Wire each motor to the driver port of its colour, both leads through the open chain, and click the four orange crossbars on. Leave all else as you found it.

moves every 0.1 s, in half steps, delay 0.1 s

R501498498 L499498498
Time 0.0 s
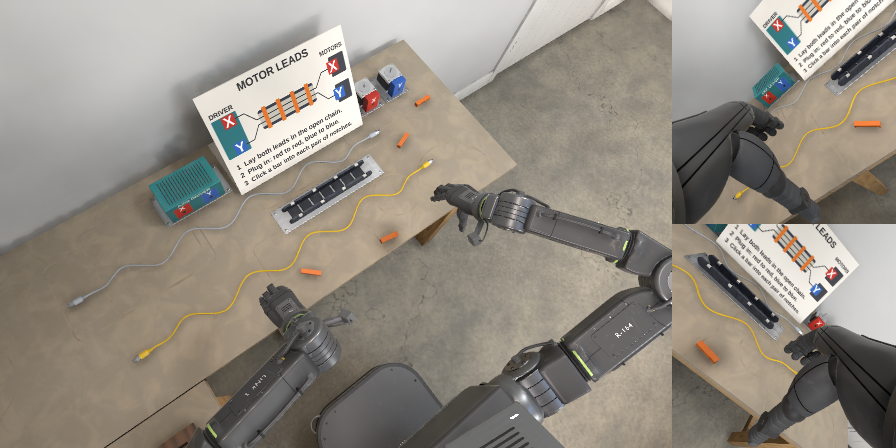C570 R585740344500600500440500580081t513490603i518589604m503590605r489590602l476588586e665682290 L494729284500600500560500420081t513510603i518411604m503410605r489410602l476412586e461683204

hold
Li501500500r500509501l500502501
Lm501500500r500536496l502520506
L501500496i502500500m502500500r502554473l505545497
Lr502544457l506552473
Lr502521462l504533460
hold
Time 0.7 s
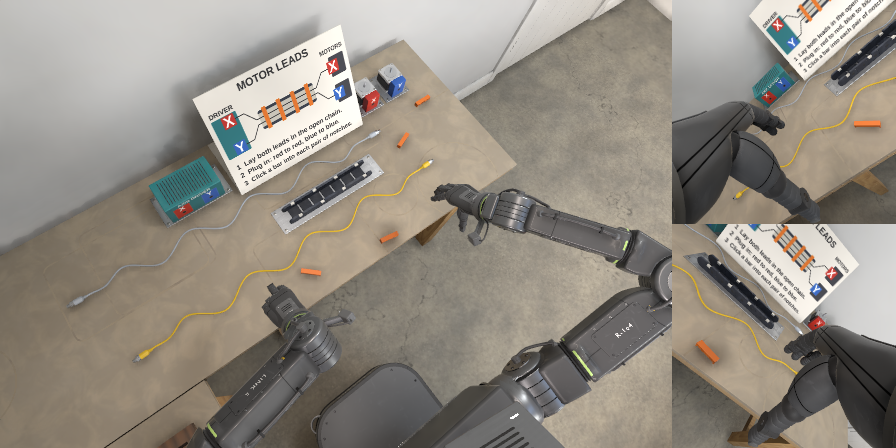C570 R585740344500600500440500580081t513490603i518589604m503590605r489590602l476588586e665683290 L494729284500600500560500420081t513510603i520411604m505410605r491463578l481457583e461683204

Ll500500488
Lr500500496l500500496
Lr500499496l500500498
Ri501500500r500491501l500498501 Lr500499497
Rm501500500r500464495l502480506
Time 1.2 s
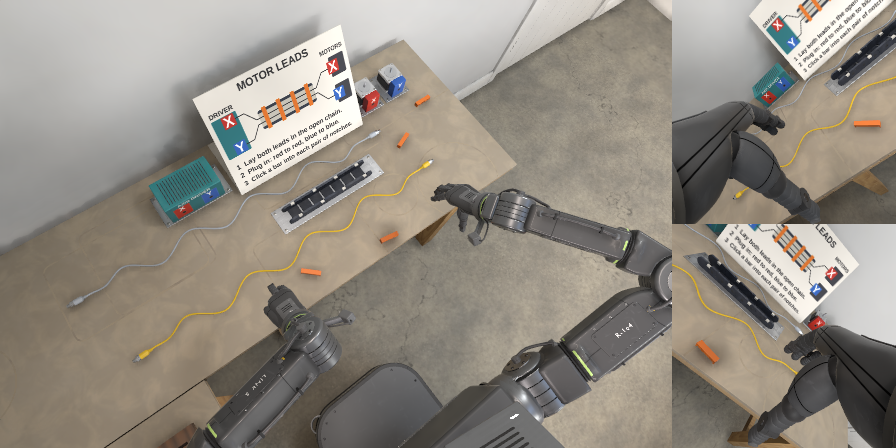C570 R585740344500600500440500580081t513490603i518589604m503590605r489590602l476588586e665683290 L494729284500600500560500420081t513511603i520411604m505410605r491467557l482468551e461683204

Ri502500500m502500500r502446473l505455497
Rr502456456l506448473
Rl504467460
hold
Rl500500488
